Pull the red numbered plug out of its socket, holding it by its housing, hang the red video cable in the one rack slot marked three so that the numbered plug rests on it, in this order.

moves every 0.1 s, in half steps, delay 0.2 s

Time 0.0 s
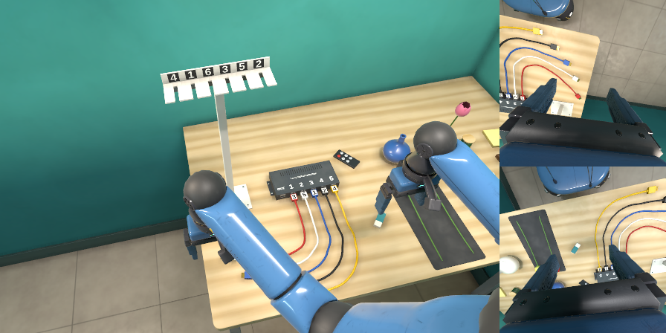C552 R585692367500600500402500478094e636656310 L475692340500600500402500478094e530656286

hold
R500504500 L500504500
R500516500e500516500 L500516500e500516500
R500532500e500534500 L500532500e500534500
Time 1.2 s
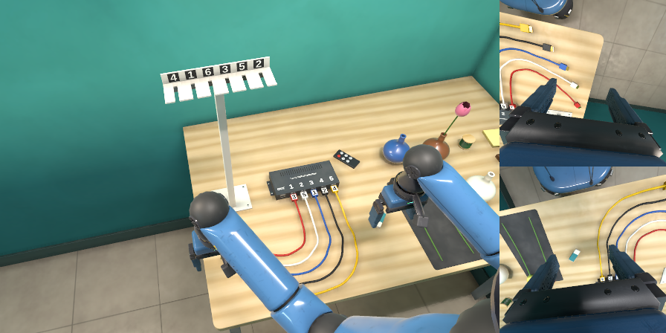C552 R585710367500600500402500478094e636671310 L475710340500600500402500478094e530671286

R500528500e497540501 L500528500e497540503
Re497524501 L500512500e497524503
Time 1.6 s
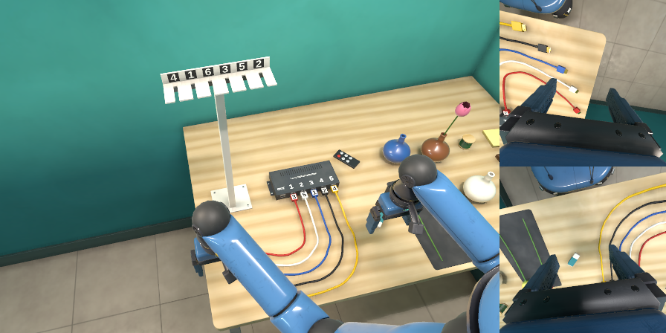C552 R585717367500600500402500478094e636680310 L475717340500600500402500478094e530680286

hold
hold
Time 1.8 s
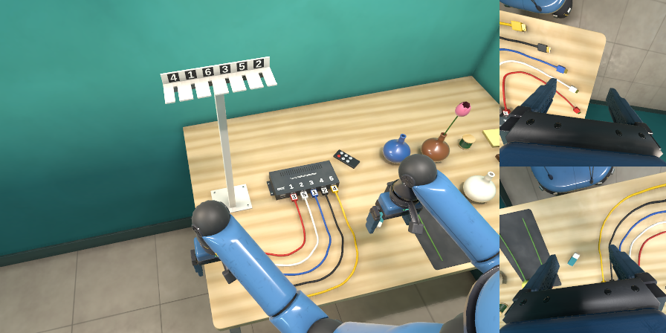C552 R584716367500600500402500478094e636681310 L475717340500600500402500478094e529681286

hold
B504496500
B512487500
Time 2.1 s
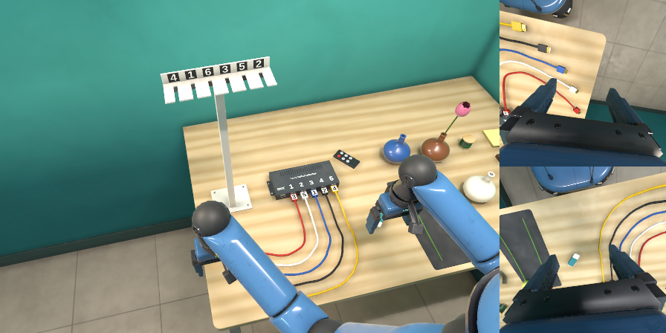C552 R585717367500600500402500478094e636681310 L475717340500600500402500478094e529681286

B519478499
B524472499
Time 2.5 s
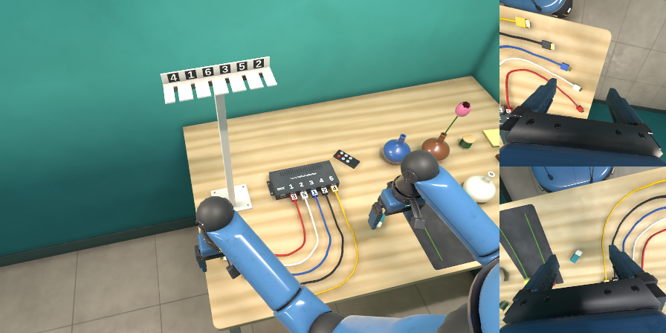C552 R588716372501600501402501478094e640681316 L479717345500600501402501478094e533681292

B511488500
hold
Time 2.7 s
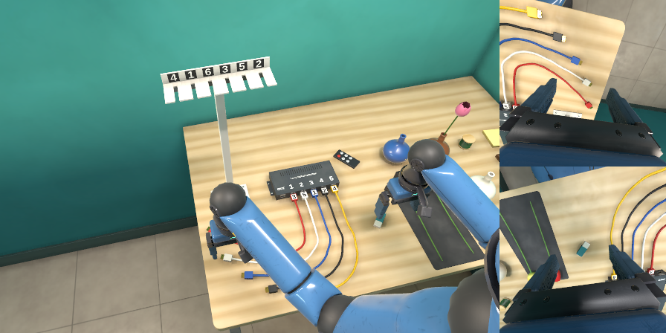C552 R594717380500600500402500478094e645681323 L485717353500600500402500478094e539681299

hold
hold
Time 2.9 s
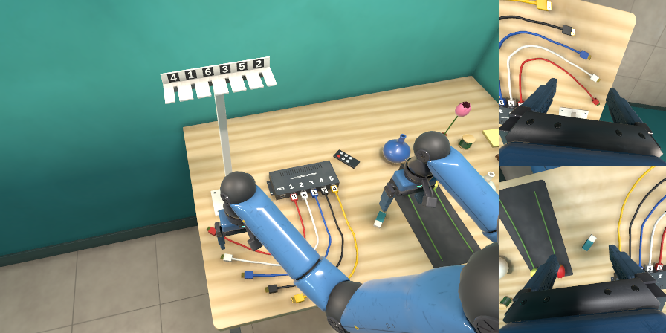C552 R598717385499600499402499479094e648681326 L488717358499600499402499479094e541681302

hold
hold
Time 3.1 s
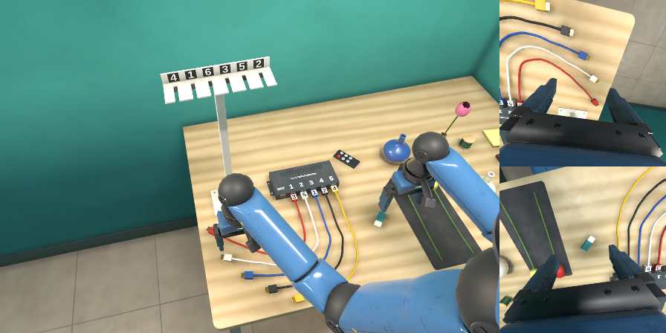C552 R596717383500600500402500478094e648681326 L487717356500600500402500478094e541681302

hold
hold
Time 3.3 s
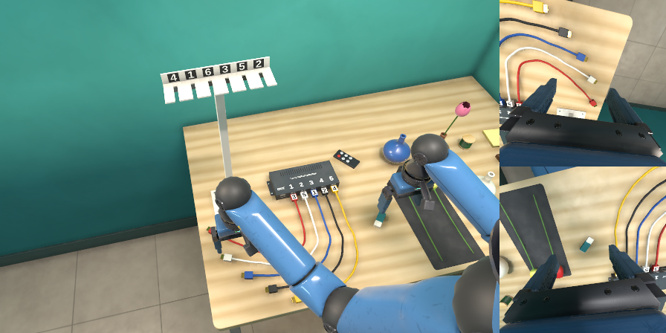C552 R595717382500600500402500478094e647681326 L486717355500600500402500478094e541681302

hold
hold
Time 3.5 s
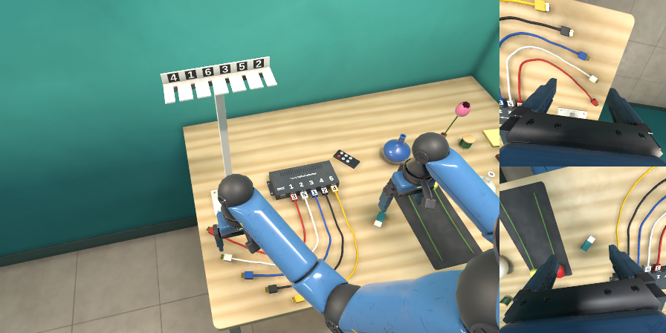C552 R597717383500600500402500478094e648681326 L487717357500600500402500478094e541681302

hold
L520504525500500500460
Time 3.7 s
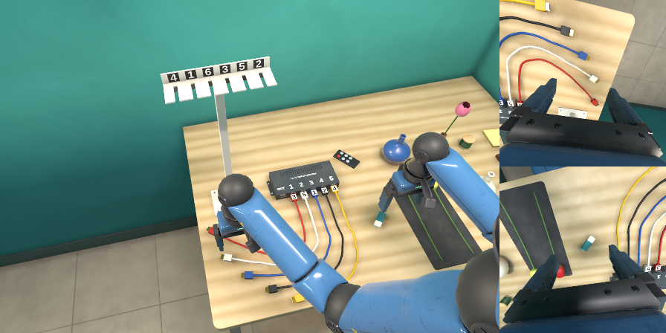C552 R596717383500600500402500478094e648681326 L487717356500600500402500478094e541681302

L541508550500500500460
L553512563500500500460
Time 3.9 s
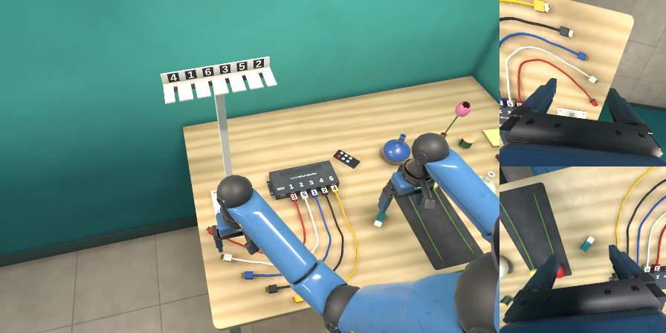C552 R596717383500600500402500478094e648681326 L487717356500600500402500478094e541681302

L559516570
L561518575
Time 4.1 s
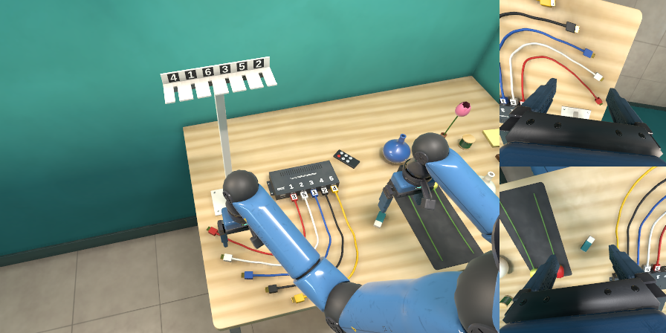C552 R596717383500600500402500478094e648681326 L491718361500600500402500478094e542681304

L563520576500500500460
L563520576500500500460
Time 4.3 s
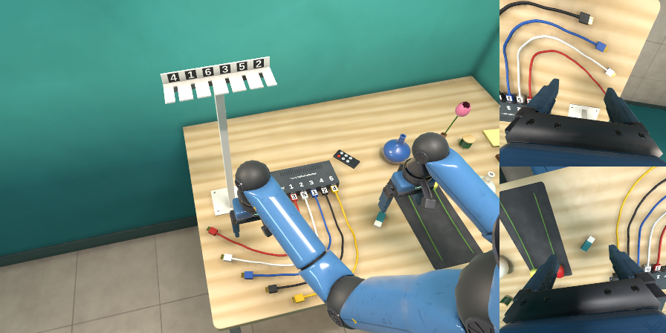C552 R596717383500600500402500478094e648681326 L498720369500600500402500478078e544680307

L561522575
L559526574
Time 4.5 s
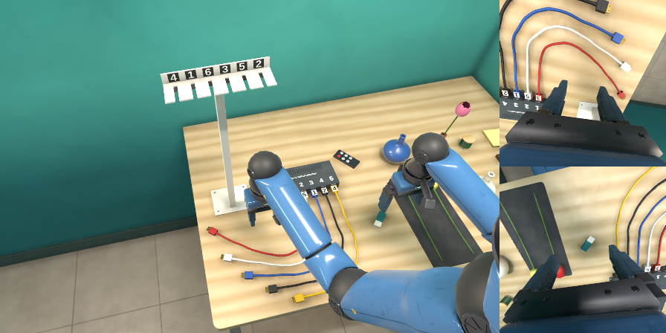C552 R596717383500600500402500478094e648681326 L505722378500600499402500478050e545679311

L560530573
L559536570
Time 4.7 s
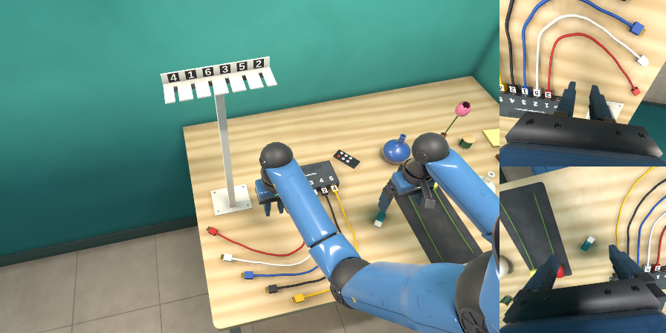C552 R596717383500600500402500478094e648681326 L512724386500600499402500478024e546677315

L552542565
L541544550
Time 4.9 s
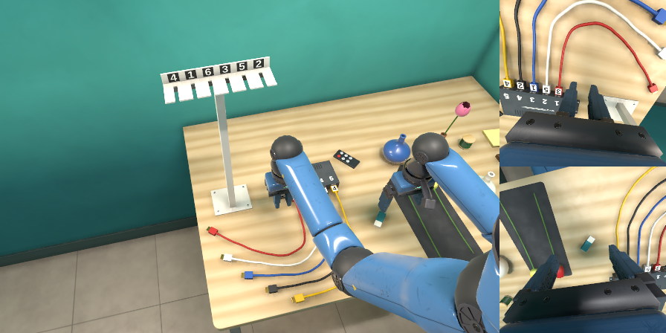C552 R596717383500600500402500478094e648681326 L518728394500600499402500478024e548675321

L528538532
L513526516
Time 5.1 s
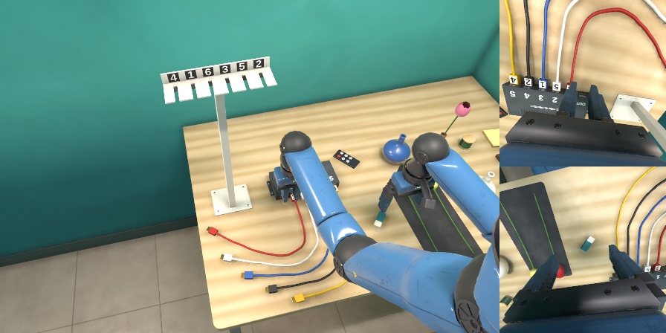C552 R596717383500600500402500478094e648681326 L524733401500600499402500478024e549672326

L504512506
L499504502
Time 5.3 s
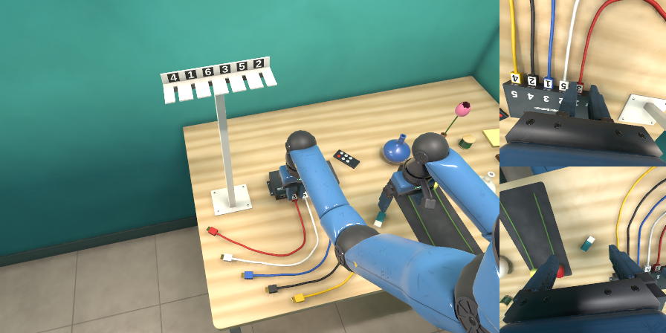C552 R596717383500600500402500478094e648681326 L528737405500600499402500478024e550670329

hold
hold
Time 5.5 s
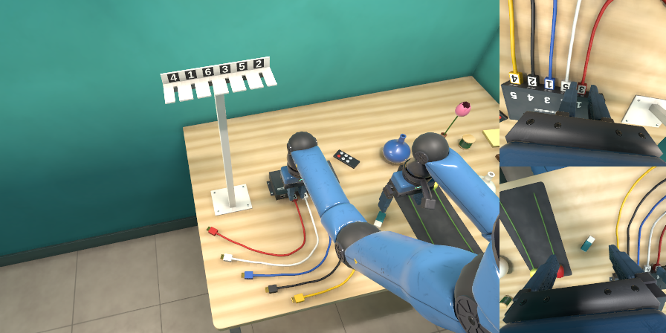C552 R596717383500600500402500478094e648681326 L528739406500600499402500478024e550670330

hold
L500514506502500501500
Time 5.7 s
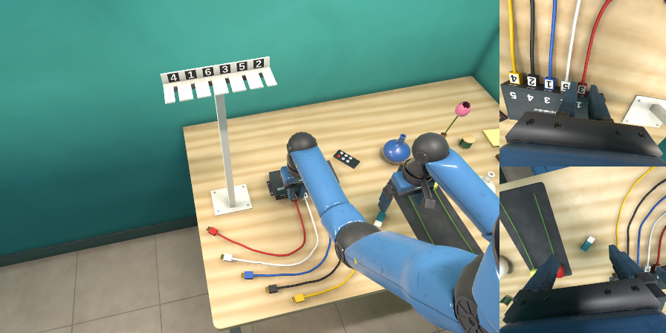C552 R596717383500600500402500478094e648681326 L528739406500600500402500478024e550669330

L498526512
L498528510
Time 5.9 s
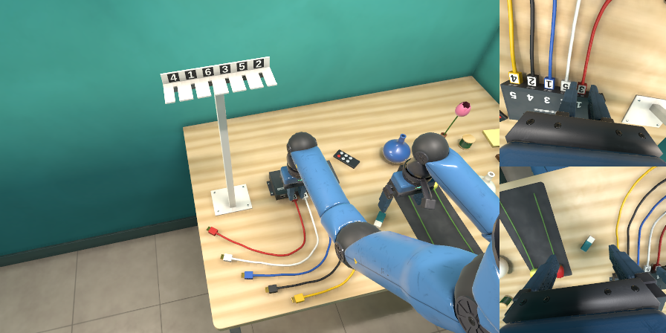C552 R596717383500600500402500478094e648681326 L528739406500600500402500478024e550670330

L498522506
L499520502
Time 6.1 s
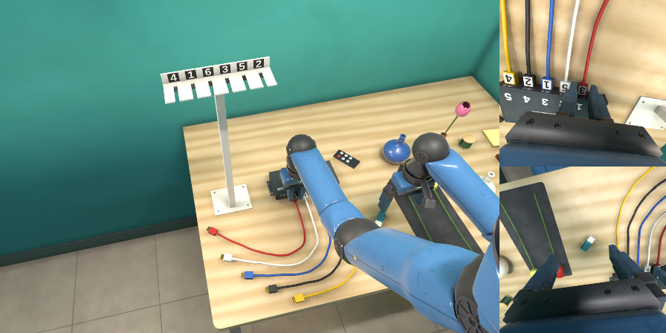C552 R596717383500600500402500478094e648681326 L528743408500600500402500478024e549668332

L500516500
L500512500
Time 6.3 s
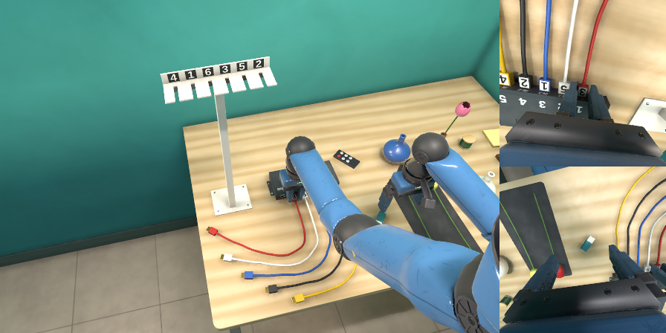C552 R596717383500600500402500478094e648681326 L528745408500600500402500478024e549667333

L500508500
hold
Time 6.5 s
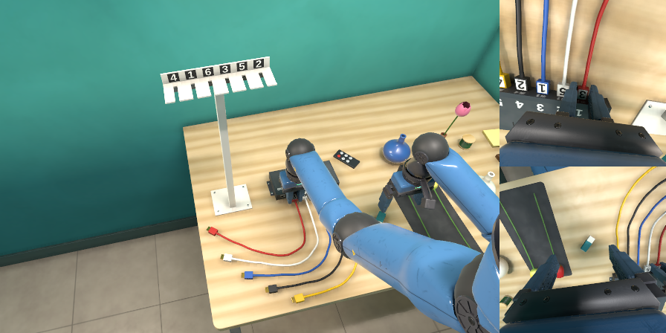C552 R596717383500600500402500478094e648681326 L528747408500600500402500478024e549667334

L500500500
L500500500501500498476
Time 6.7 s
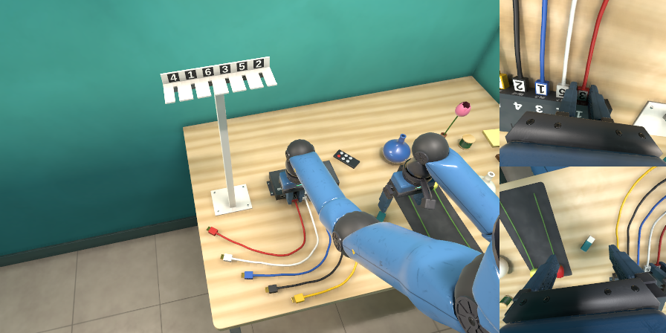C552 R596717383500600500402500478094e648681326 L528748408500600500402500478024e549666334

hold
L500498500500500500500
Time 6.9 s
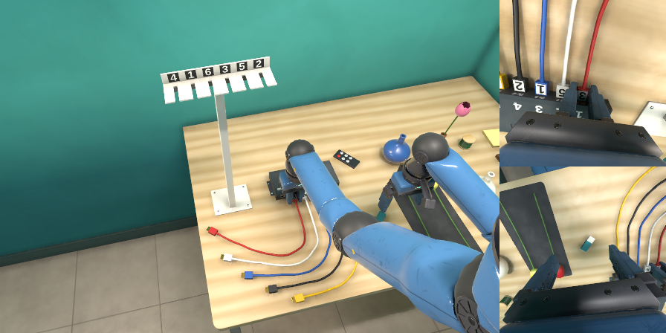C552 R596717383500600500402500478094e648681326 L528748408500600500402500478024e549666334

hold
hold
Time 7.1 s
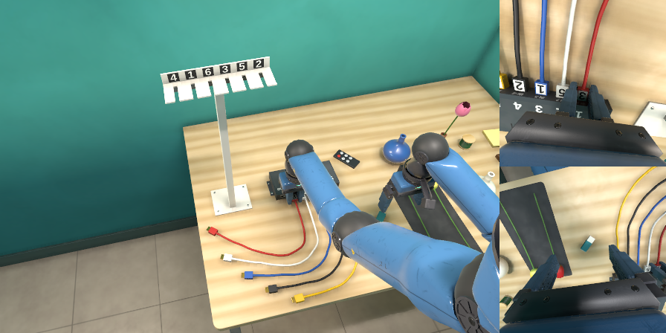C552 R596717383500600500402500478094e648681326 L528748408500600501402501478024e549666334

hold
hold
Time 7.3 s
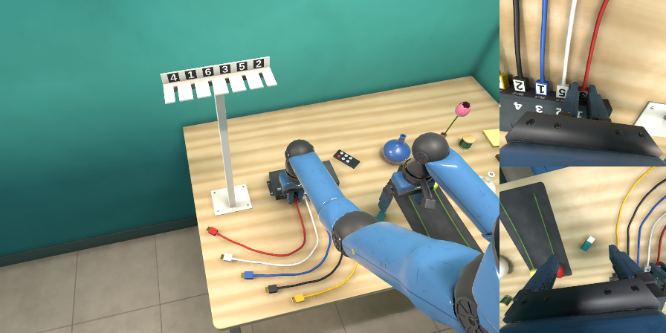C552 R596717383500600500402500478094e648681326 L528748408500600500402500478019e549666334

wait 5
L503498493
L504498484
L506498472
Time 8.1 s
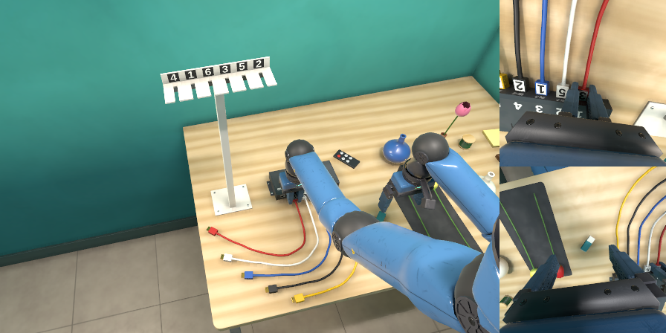C552 R596717383500600500402500478094e648681326 L528748408500600500402500478019e549666334

L511498461
L509496467
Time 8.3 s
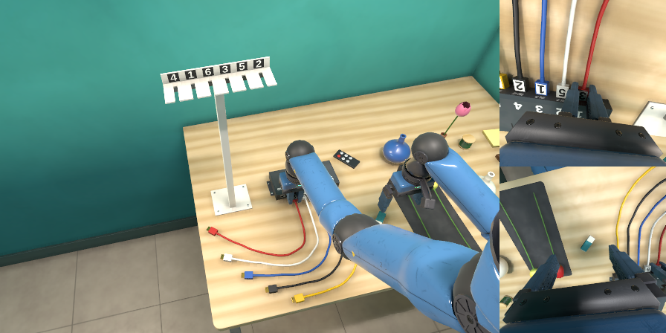C552 R596717383500600500402500478094e648681326 L528748408500600501402500478019e549668333

hold
hold
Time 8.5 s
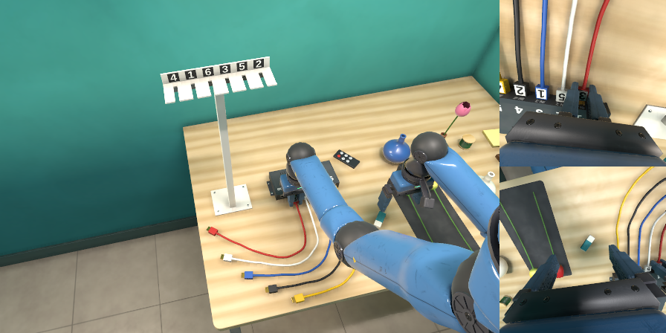C552 R596717384500600500402500478094e648681326 L529748405500600501402500478019e550671329

hold
hold
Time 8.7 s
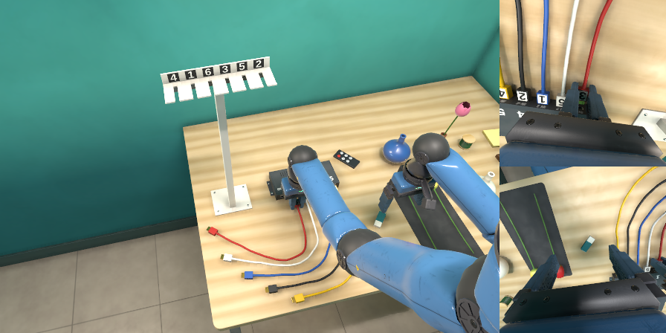C552 R596717382500600500402500478094e648681326 L529747403500600501402500478019e550671327

hold
hold
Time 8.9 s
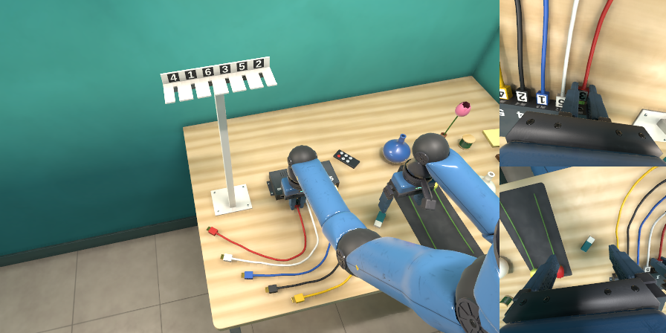C552 R596717383500600500402500478094e648681326 L529748403500600501402500478019e550671328

L494482487504500501500
L485464477507500503500
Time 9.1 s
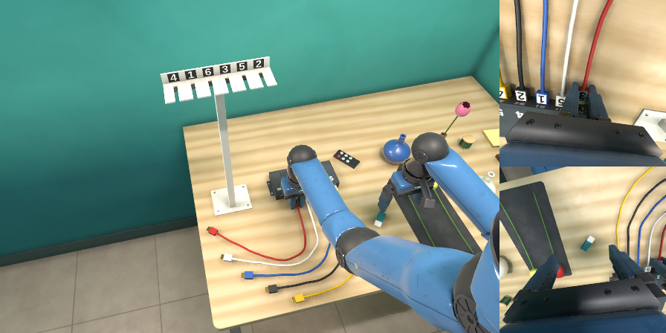C552 R596717383500600500402500478094e648681326 L529748403500600500402500478019e550671328

L475444471516500504500
L466428465524500505500
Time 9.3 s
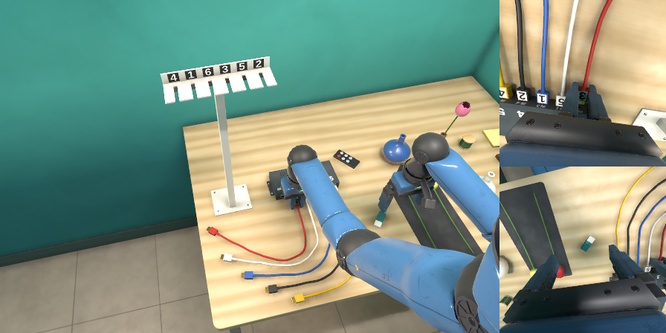C552 R596717383500600500402500478094e648681326 L529746402500600501402500478019e551673326

L459418463528500506500
L456416464529500507500
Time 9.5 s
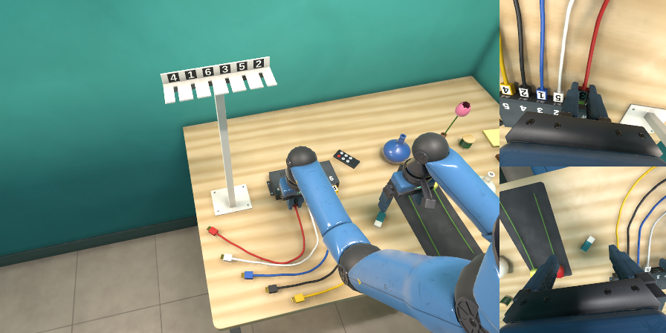C552 R596717383500600500402500478094e648681326 L526740399498600507402500478019e551677319

L455414467529500507500
L454414469529500507500
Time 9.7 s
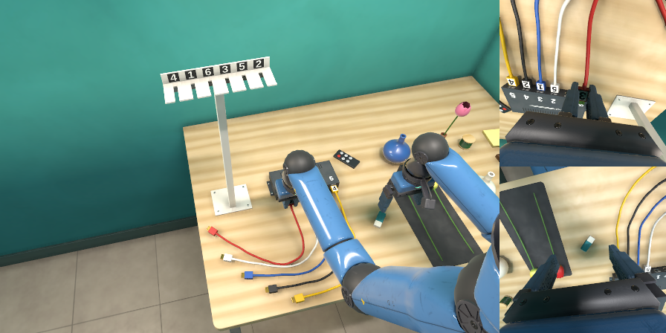C552 R596717383500600500402500478094e648681326 L521731395496598518402500478019e552680310

L455412472529500507500
L455412472529500507500
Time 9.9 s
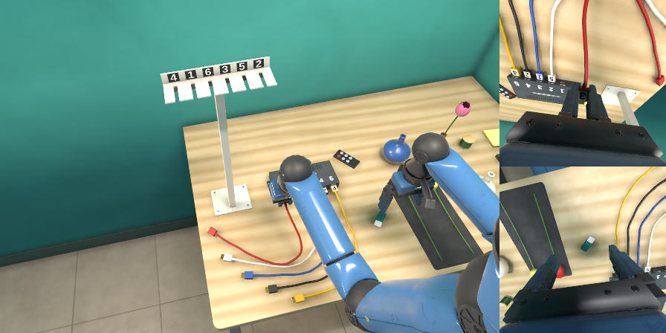C552 R596717383500600500402500478094e648681326 L517722391494595529402500478019e553683304

L455410472529500507500
L454408474529500507500
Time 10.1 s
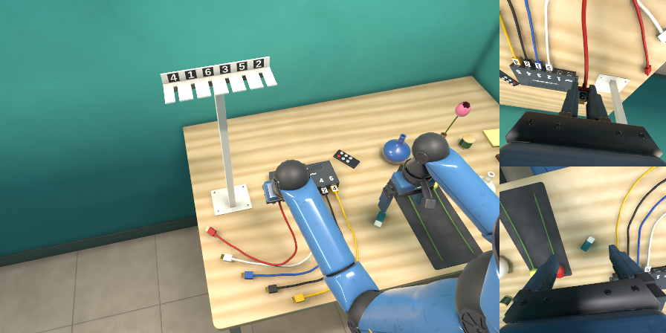C552 R596717383500600500402500478094e648681326 L512712388492591540402500479019e553684299

L456408476529500507500
L457406479529500507500
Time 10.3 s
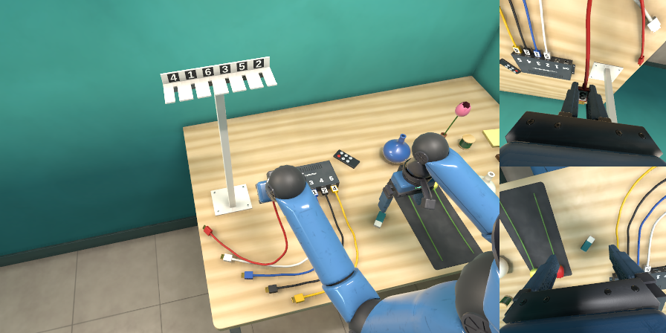C552 R596717383500600500402500478094e648681326 L507702385489586550402500479019e553685295

L459404480529500507500
L460404480529500507500
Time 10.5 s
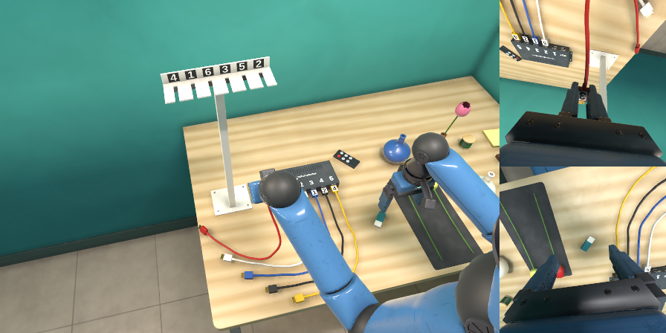C552 R596717383500600500402500478094e648681326 L502692383487580559402500479019e552685294

L462402481529500507500
L464402482529500507500
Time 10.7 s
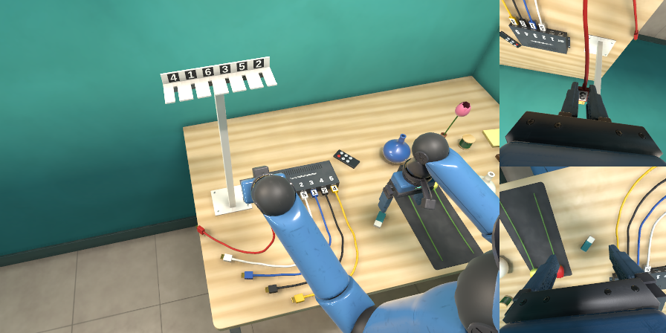C552 R596717383500600500402500478094e648681326 L497681380486572568402500479019e551685293

L468400483529500507500
L471398487529500507500
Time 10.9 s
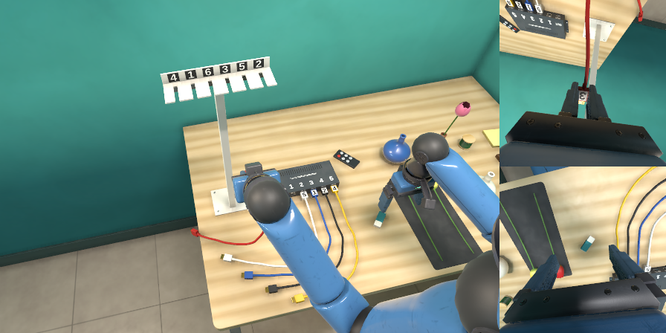C552 R596717383500600500402500478094e648681326 L493671378484564575402500479019e548684293

L474396490529500507500
L479394492531500508500
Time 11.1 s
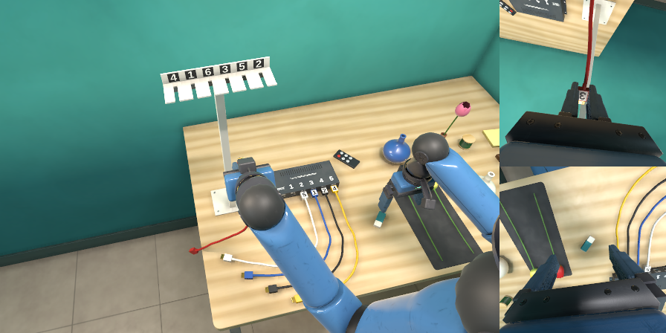C552 R596717383500600500402500478094e648681326 L489660376482554582402500479019e545684293

L487392495531500508500
L492392499529500507500
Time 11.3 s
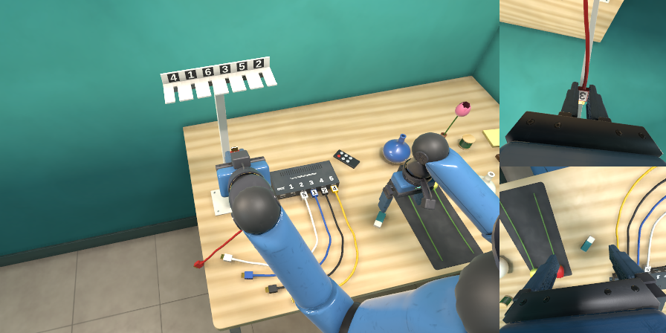C552 R596717383500600500402500478094e648681326 L486648375481544588402500479019e541683294

L502392505526500506500
L513396511522500504500
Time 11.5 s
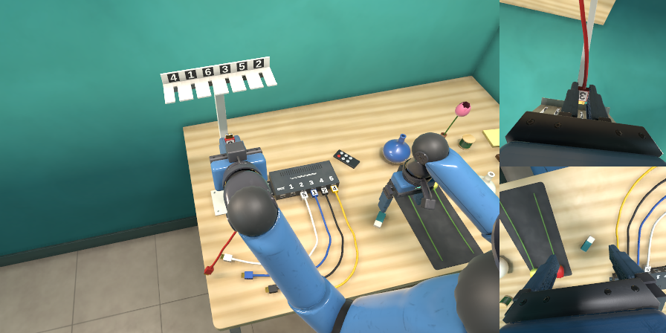C552 R596717383500600500402500478094e648681326 L485636374480533592402500479019e537681295

L520416514514500503500
L524438516
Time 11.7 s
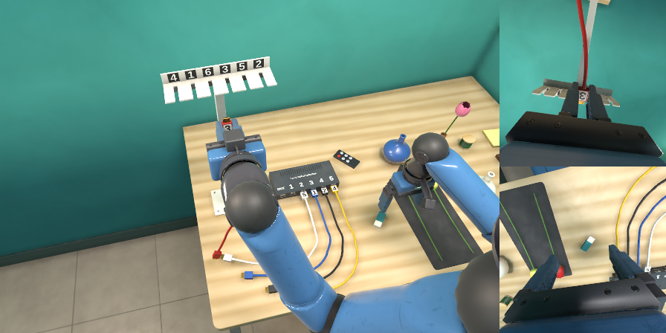C552 R596717383500600500402500478094e648681326 L485624375479523595402500479019e532679298

L519460512
L512480507
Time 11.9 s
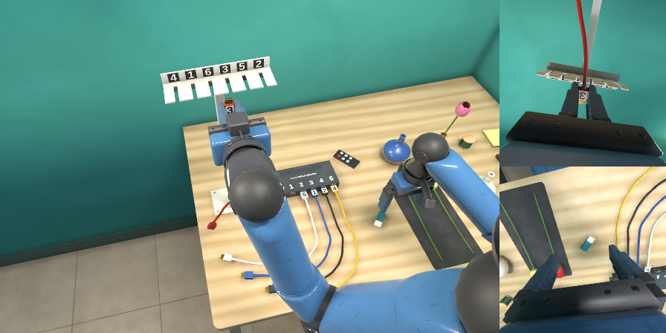C552 R596717383500600500402500478094e648681326 L487615376479518596402500479019e528676301

L506492502
hold
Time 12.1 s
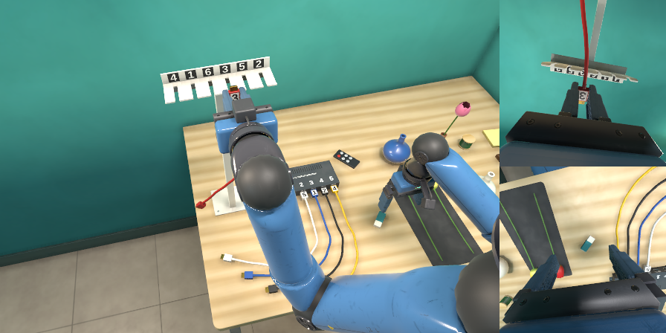C552 R596717383500600500402500478094e648681326 L489610378479517596402500479019e525674305

hold
hold
